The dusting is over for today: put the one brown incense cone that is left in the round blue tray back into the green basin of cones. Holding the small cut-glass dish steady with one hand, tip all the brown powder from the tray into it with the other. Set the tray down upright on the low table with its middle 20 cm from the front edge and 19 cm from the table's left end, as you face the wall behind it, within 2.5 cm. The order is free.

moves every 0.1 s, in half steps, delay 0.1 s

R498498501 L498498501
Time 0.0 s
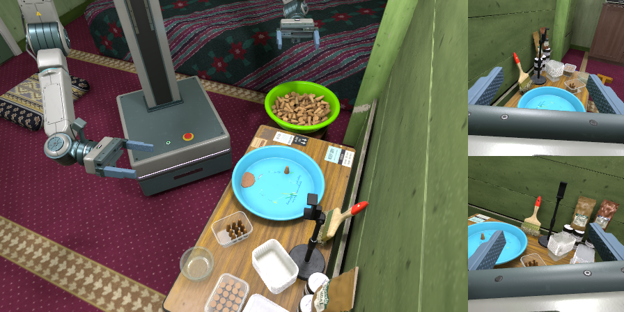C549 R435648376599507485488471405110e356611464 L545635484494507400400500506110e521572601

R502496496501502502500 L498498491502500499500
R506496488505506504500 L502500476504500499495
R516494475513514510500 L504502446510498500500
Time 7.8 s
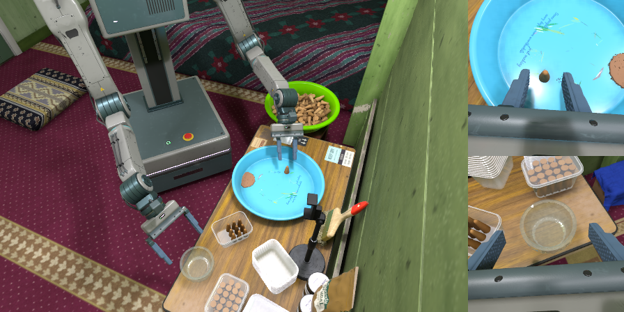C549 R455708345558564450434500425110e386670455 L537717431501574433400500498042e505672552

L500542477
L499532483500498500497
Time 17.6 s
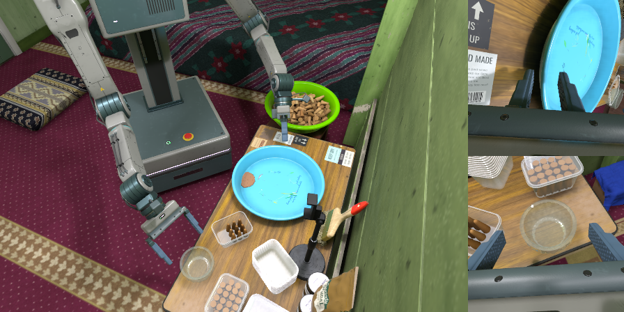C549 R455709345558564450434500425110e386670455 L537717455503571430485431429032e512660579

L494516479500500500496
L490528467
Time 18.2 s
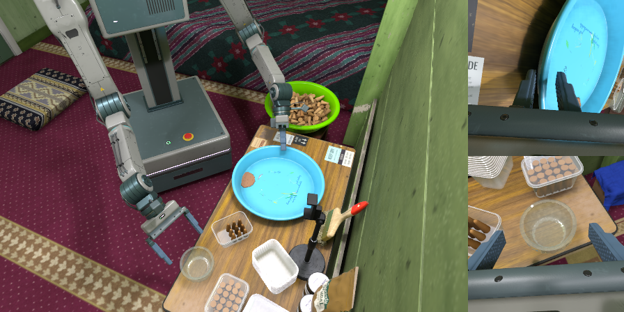C549 R455709345558564450434500425110e386670455 L536724448503571430485431429026e506666571

hold
hold
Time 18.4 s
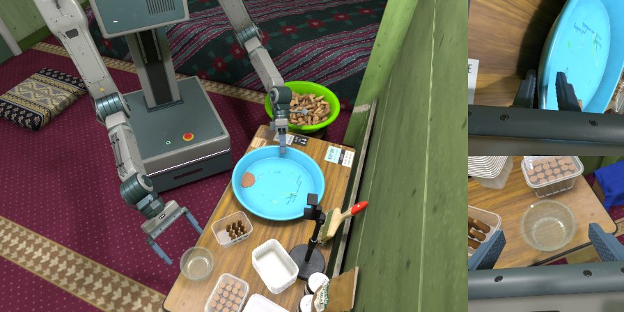C549 R455709345558564450434500425110e386670455 L535726447503571430485431429026e504668569

L500498500500500500474
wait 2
L500496500
hold
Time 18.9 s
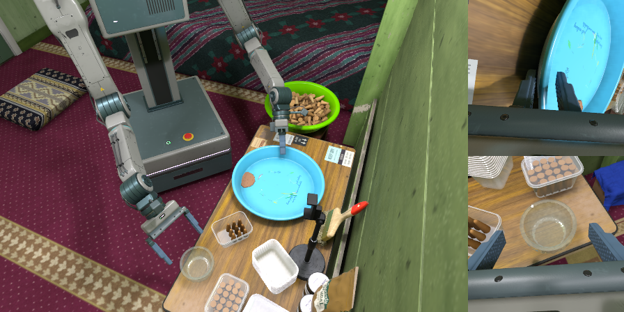C549 R455709345558564450434500425110e386670455 L535726446502571430485431429026e504668568

hold
hold
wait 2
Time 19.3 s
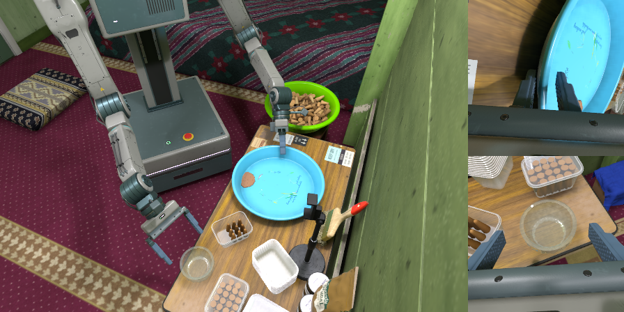C549 R455709345558564450434500425110e386670455 L535726446502571430485431429026e504668568

hold
hold
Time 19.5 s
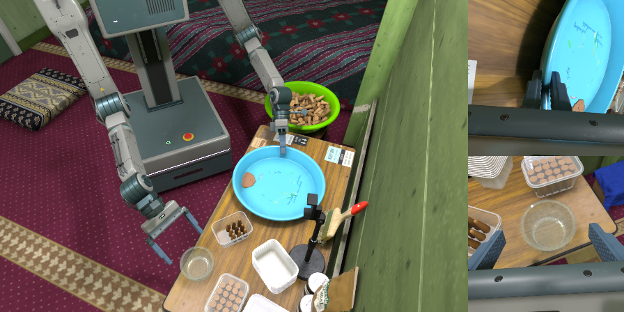C549 R455709345558564450434500425110e386670455 L535726446503571430485431429011e504668568

hold
hold
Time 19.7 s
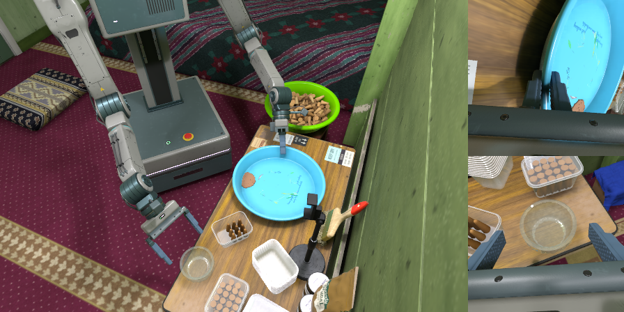C549 R455709345558564450434500425110e386670455 L535726446503571430485431429011e504668568

hold
R505512494500502500500 L506486508499500498500
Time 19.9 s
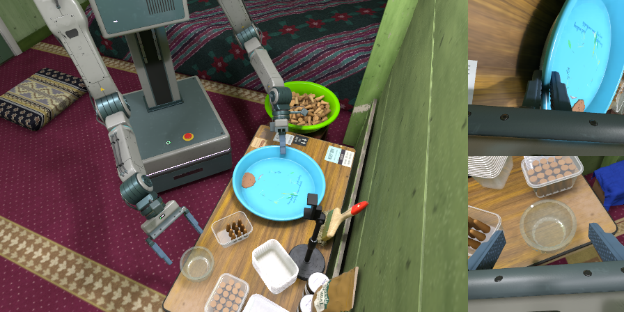C549 R455709345558564450434500425110e386670455 L535726446503571430484431429011e504668568

R512526486500504500500 L513474510495502494500
R521544479500506500500 L515450496489506486500
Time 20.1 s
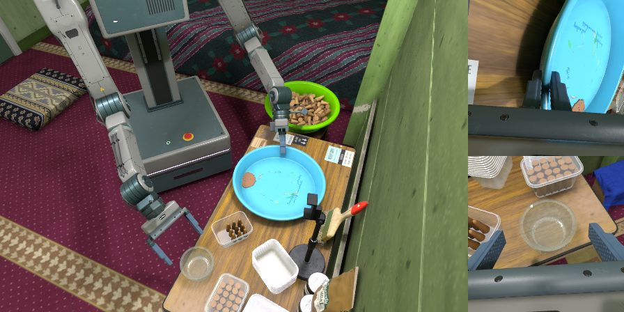C549 R455710344558564449434500425110e386670455 L536725447503572430484431429011e504668569

R526554475500508500500 L510430474483512478500
R526556475 L507414454481518472500
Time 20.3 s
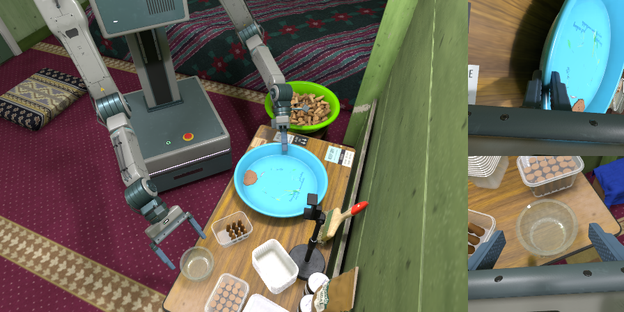C549 R457714342557564448433500426110e388668453 L537722447505569428480430431011e506667570

R523550477 L505408441481522469500
R518542481 L503406435482522466500
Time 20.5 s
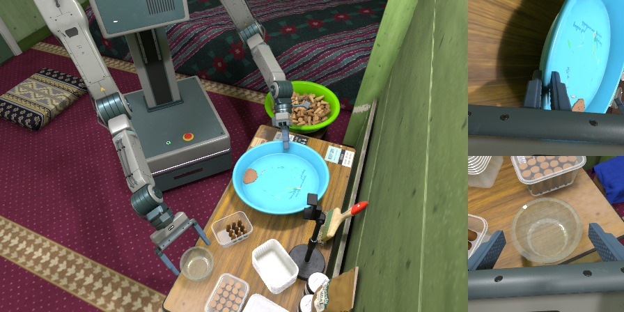C549 R460719340556564447431500427110e390666449 L538714443506565424470429436011e507666570

R515532486500500500495 L500406434482522466500
R508518491 L499404433482522466500
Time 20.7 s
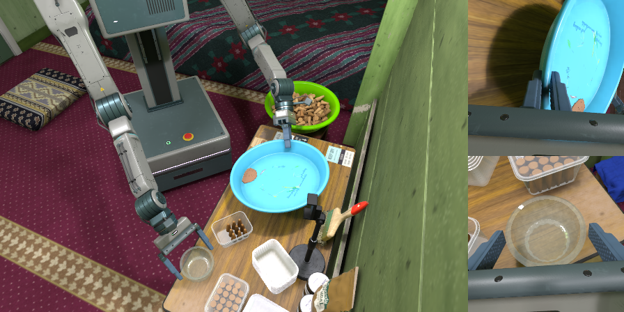C549 R461722339555565447431500427110e391664446 L538709439507562422461429441011e508667568

R503508498 L500406434483522468500
L500406434483522468500
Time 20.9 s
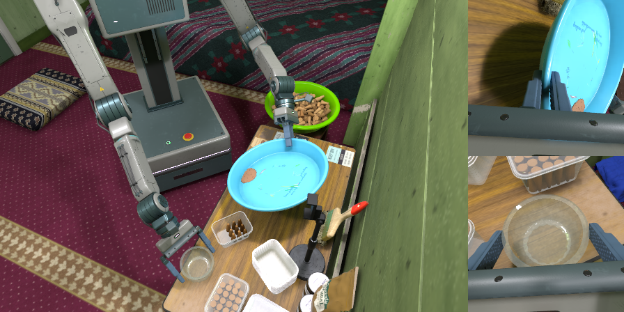C549 R462725338555565447431500427110e392662443 L538701433508557418450431447011e509667565

L500408437483520468500
R500496500499500498495 L498422448484518472500
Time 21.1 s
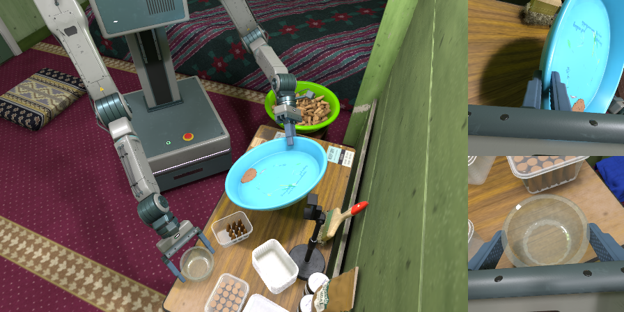C549 R462725338555565447431500427105e392662443 L539692426507552415438435455011e510668561

L498440461487514480500
R498496501500500500495 L499464478491508489500
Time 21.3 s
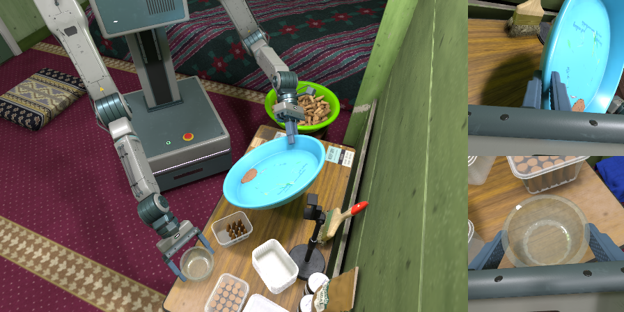C549 R463725338556564447431500427100e392662443 L539685421507548412430439461011e511669557

L499480488
R498498501500500500495
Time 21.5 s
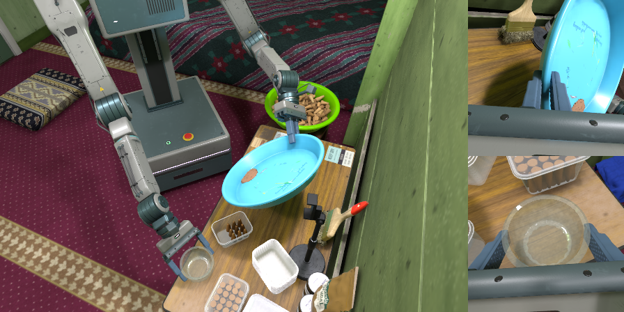C549 R463725338556564447431500427097e392662443 L539683419507546411428441464011e512669555

hold
hold
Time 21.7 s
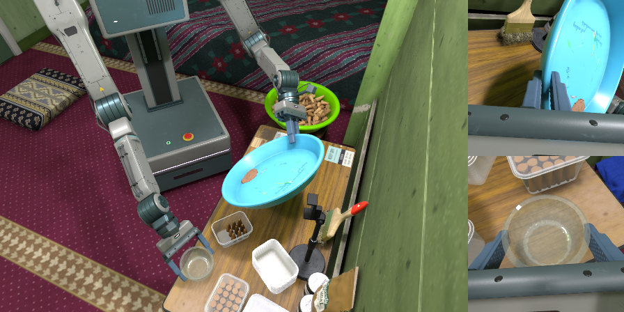C549 R462725338556564447431500427097e392662443 L539682419507545411427441464011e512669554

hold
hold
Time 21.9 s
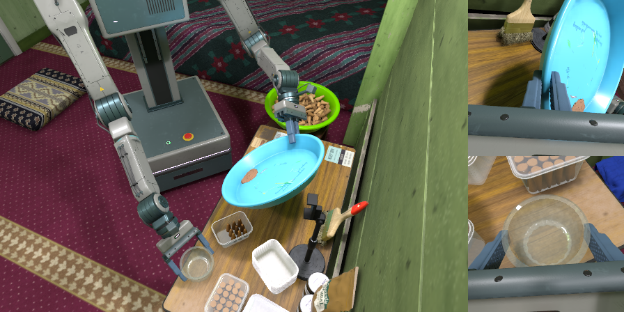C549 R462725338556564447431500428097e392662443 L539682419507545411428441464011e512669554

R498486504 L495488486494502499500
R495470506 L487480467492506496500
R493446513 L477464434487510493500
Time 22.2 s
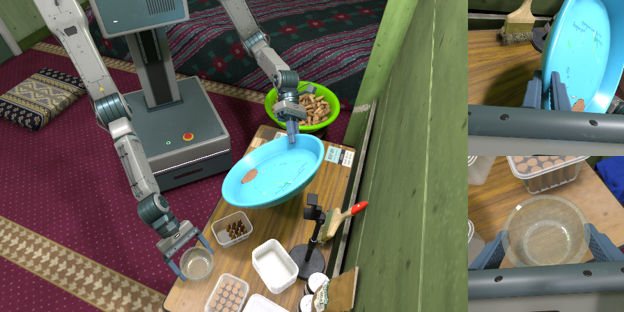C549 R462725338556564447431500428097e392662443 L539682419507545411428441464011e512669554

R491428517 L468452406484514489500
R489420521 L461442386482516486500
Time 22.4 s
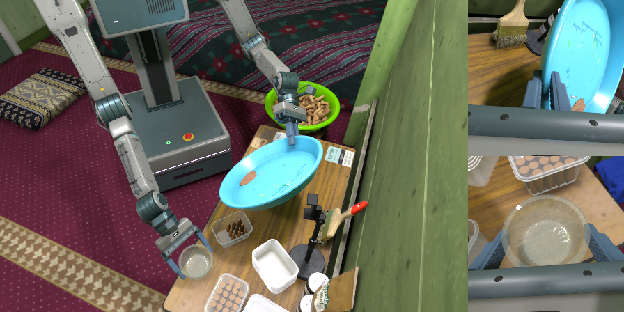C549 R462722338555565447431500427097e392664446 L537680414505543410425442468011e510671550

R491420522498498497500 L457438379482518486500
R500436523492494493500 L456438377481520485500
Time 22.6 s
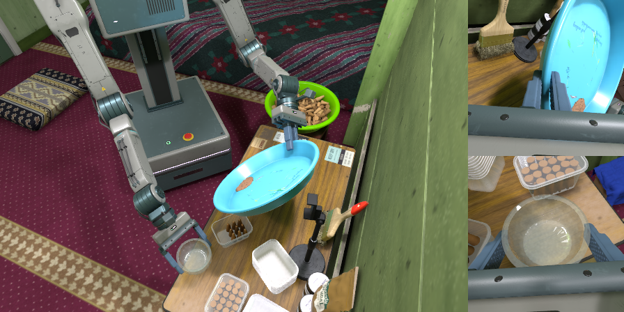C549 R461715340555565447431500428097e391666450 L534676404502538408422443475011e506674539

R510454523489488489500 L455440376481520485500
R515472519487486487500 L452446375479520486500
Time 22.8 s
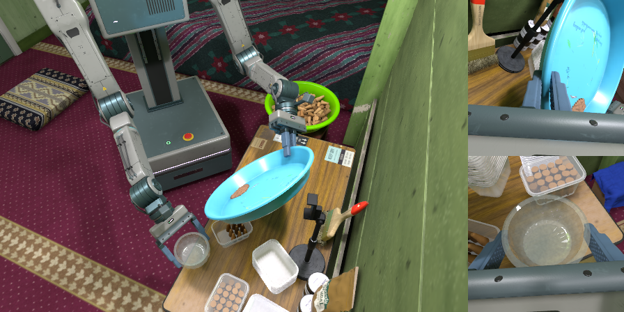C549 R461709342557563447432500427097e390667453 L531671394499534406418446482011e502675528

R514482515491488489500 L448450376479518486500
R507490510494492492500 L446454377479518486500
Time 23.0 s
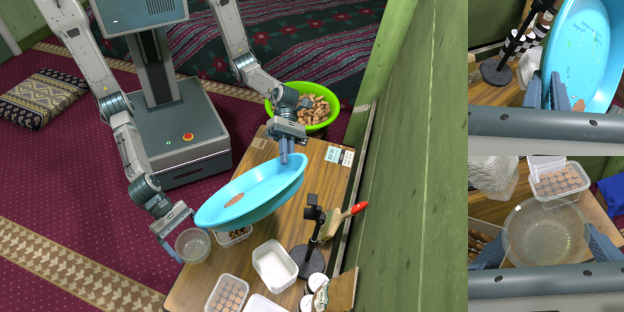C549 R462707344561559447435500424097e390668455 L527667383494529404414450490011e499674517

L443458377481518485500
L441464381481520485500
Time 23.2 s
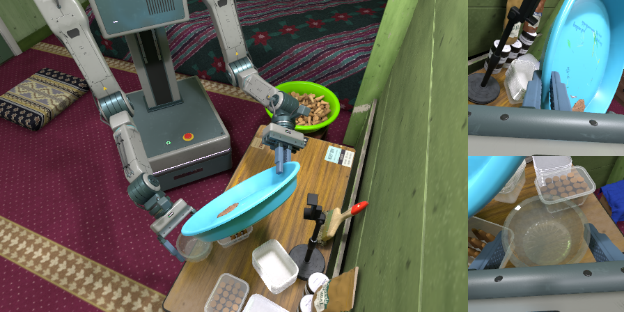C549 R463706345564557448437500422097e389669455 L522663372490524403412453497011e495673507

L441472387482518486500
L444488401481514489500
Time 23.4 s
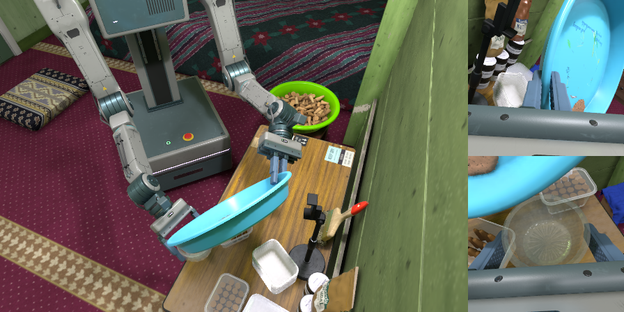C549 R463706345565556448438500422097e389669455 L519661364487520403410457503011e492670496

L451506419484508492500
L459520441488504494500
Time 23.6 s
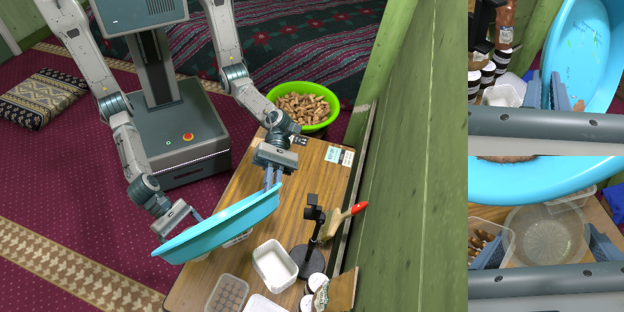C549 R463706345565556448438500422097e389669455 L512658352481515403408462512011e490667488

L468522459491502495500
L480514477
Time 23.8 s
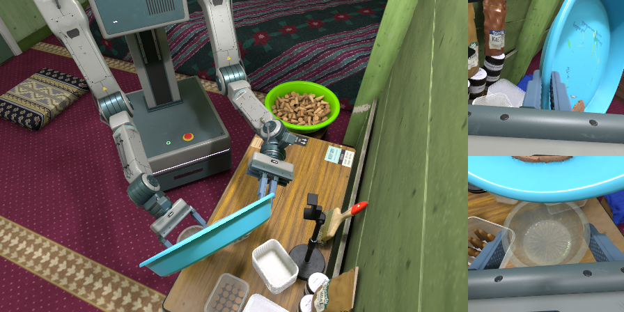C549 R463706345565556448438500422097e389669455 L509660347480512403408464514011e487665483

hold
hold
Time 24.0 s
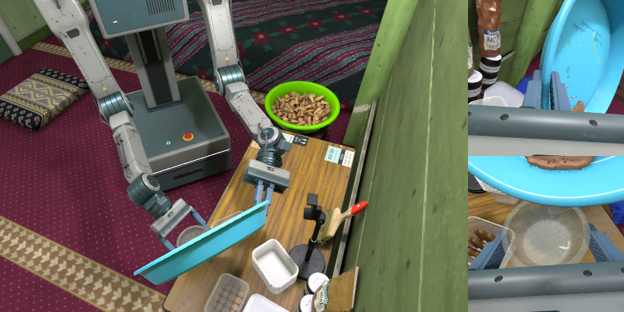C549 R463706345565556448438500422097e389669455 L507662343480510403407466516011e486664481

hold
hold
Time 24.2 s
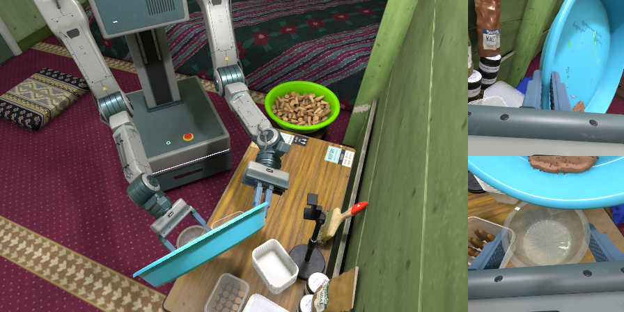C549 R463706345565556448438500422097e389669455 L506663343480510403407467516011e486664481

hold
L500494503
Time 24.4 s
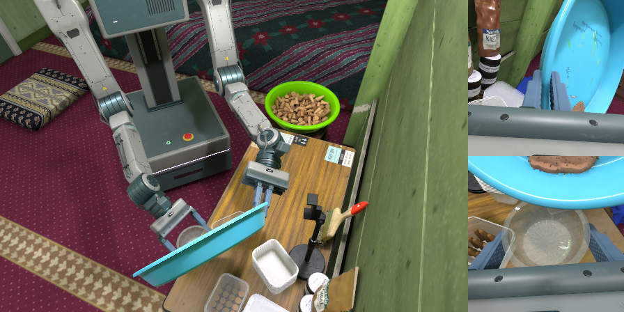C549 R463706345565556448438500422097e389669455 L506663343480510403407467516011e486664481

R501494502 L498492504
hold
hold
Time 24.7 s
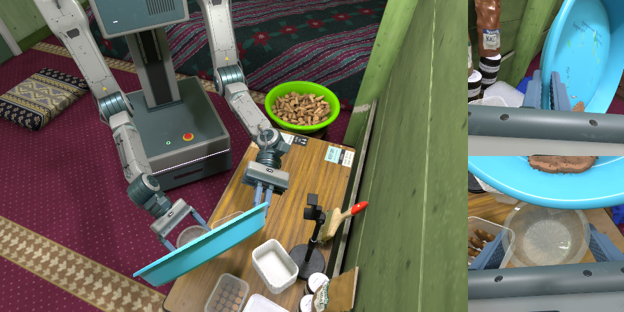C549 R463706345565556448438500422097e389669455 L506663343480510403407467516010e486664481

hold
L496494508493500498500
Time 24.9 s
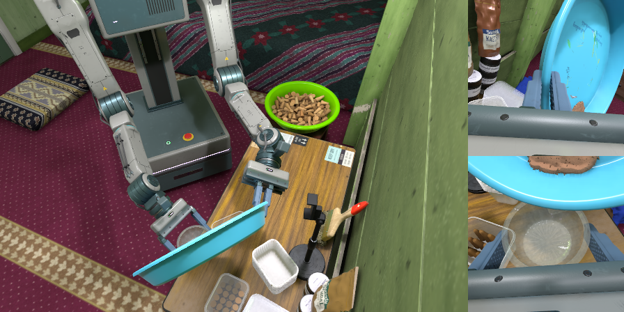C549 R463706345565556448438500422097e389669455 L506663343480510403407467516010e486664481

L491492515490500493500
L484488525481502485500
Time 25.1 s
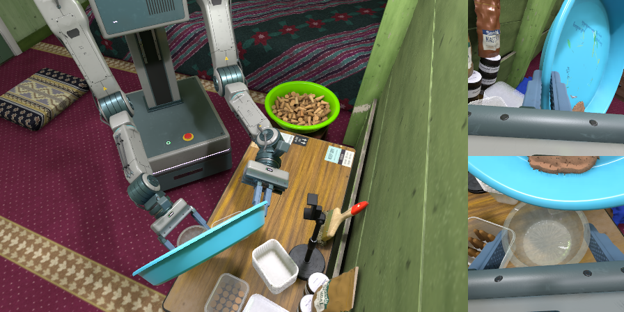C549 R463706345565556448438500422097e389669455 L506662343480510403407467516010e486664482

L477484533475502481500
L474482538470502478500
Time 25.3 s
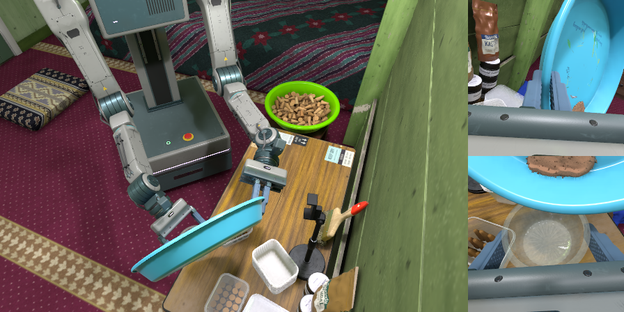C549 R463706345565556448438500422097e389669455 L504662345480505402405474518010e485665483

L472480542469500479500
L471480545466500478500
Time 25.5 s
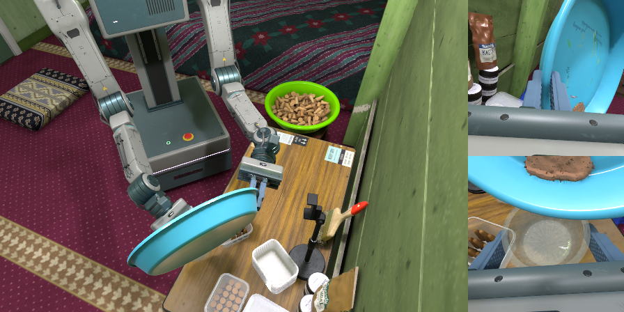C549 R463706345565556448438500422097e389669455 L503661348479500402404480520010e483667487

L471480545465500481500
L475484542468500482500
